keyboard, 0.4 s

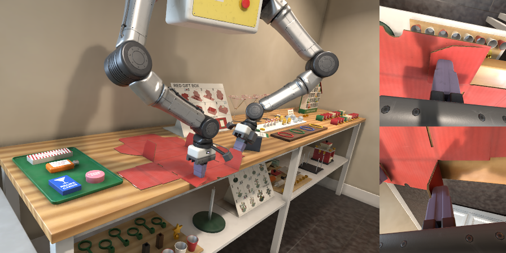R 236 356 1025, -32 89 -32, 64 45 62, 0. L 78 399 870, 0 100 0, -71 1 -70, 0. Base. Camera 1281, 3 26 97, 99 -11 0

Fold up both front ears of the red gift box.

R> a38 f8 s38 i10 l10
